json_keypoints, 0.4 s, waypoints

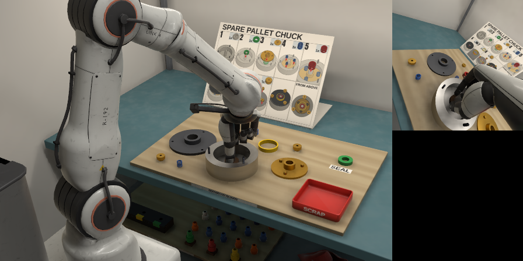R 551 -28 52, -3 4 -100, 87 49 -1, 7, tips 21 46 177, 22 86 178, 9 62 105, -14 57 94, -30 56 85. Base. Camera -450 -595 776, 72 49 -49, 53 -85 -6
{"arm": {"points": [555.0, -32.9, 171.5, 539.2, -34.5, 51.8, 563.0, -21.1, 51.6], "thumb": [21.4, 45.6, 176.9], "index": [22.3, 86.4, 177.5], "middle": [9.0, 61.9, 105.3], "ring": [-14.4, 57.0, 93.6], "little": [-30.5, 55.7, 84.8]}, "base": [0.0, 0.0, 0.000]}

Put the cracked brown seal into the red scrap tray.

{"arm": {"points": [555.0, -33.7, 169.1, 542.3, -33.4, 49.3, 559.8, -23.6, 49.2], "thumb": [22.6, 64.6, 170.6], "index": [25.0, 68.4, 172.2], "middle": [9.0, 60.8, 100.3], "ring": [-14.4, 57.0, 89.6], "little": [-29.5, 55.7, 81.8]}}
